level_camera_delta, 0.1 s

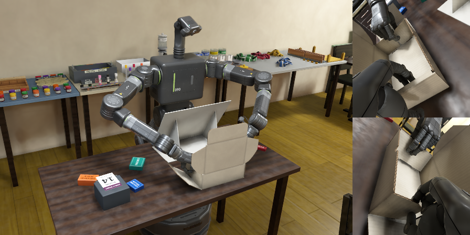R 105 850 1291, 22 98 -3, 96 -21 16, 0, tips 17 37 106, 20 52 109, 6 46 63, -11 43 55, -22 42 50. L 315 829 1397, -2 100 -1, 88 3 48, 48, tips 15 -16 124, 24 -79 126, 6 -80 126, -10 -40 66, -21 -39 60. Base. Camera 885, 1 40 92, 100 -3 0

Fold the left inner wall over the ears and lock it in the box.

R494519502504501502500t503510496i501490493m500499500r500500501l501500500 L508504503504500495499t500500500i500502499m499502500r500499500l500500500 B500500500
